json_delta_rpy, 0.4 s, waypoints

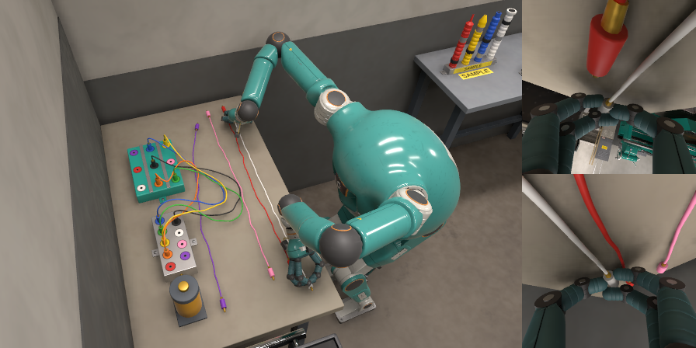R 381 -481 12, 2 -67 -74, 92 -28 28, 0, tips 0 -10 130, 12 13 133, -12 -1 126. L 381 259 11, -2 72 -69, -94 -25 -24, 0, tips 0 9 128, 12 -14 131, -12 5 127. Base. Camera 708 741 1162, -22 -61 -76, -94 33 0

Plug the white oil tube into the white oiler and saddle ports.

{"right": {"position": {"x": 17.3, "y": 7.6, "z": 63.0}, "rotation": {"roll": 8.5, "pitch": -4.5, "yaw": -4.3}, "thumb": {"thumb_x": 0.0, "thumb_y": 11.6, "thumb_z": -7.5}, "index": {"index_x": 0.0, "index_y": -17.3, "index_z": -10.7}, "middle": {"middle_x": 0.0, "middle_y": -0.3, "middle_z": 0.0}}, "left": {"position": {"x": 22.3, "y": -19.5, "z": 51.0}, "rotation": {"roll": -9.5, "pitch": -4.4, "yaw": 3.7}, "thumb": {"thumb_x": 0.0, "thumb_y": -14.1, "thumb_z": -8.8}, "index": {"index_x": 0.0, "index_y": 21.5, "index_z": -12.4}, "middle": {"middle_x": 0.0, "middle_y": 6.5, "middle_z": -5.4}}, "base": {"forward": 0.0, "left": -0.1, "turn_left": 0.0}}
